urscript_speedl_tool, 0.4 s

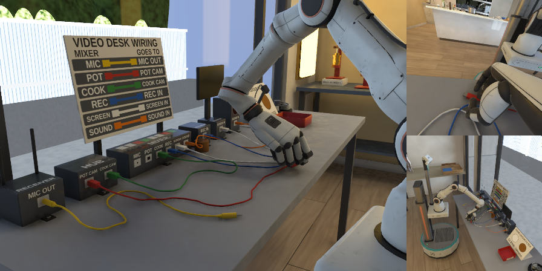R 280 361 1062, 33 91 26, 64 -1 -77, 9, tips 24 45 154, 25 89 156, 9 62 104, -14 57 93, -30 55 84. Base. Camera 372, 0 25 97, 100 0 0

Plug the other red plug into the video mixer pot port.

speedl(in_tool([-0.008, 0.003, 0.020, 0.00, 0.00, 0.00]), a=5)
rq_move(235)
set_thumb([-0.001, -0.005, 0.004])
set_index([-0.001, 0.010, 0.005])
set_middle([0.000, -0.001, 0.004])
set_ring([0.000, 0.000, 0.004])
set_little([-0.001, -0.001, 0.003])
set_base([0.000, 0.000, 0.000])
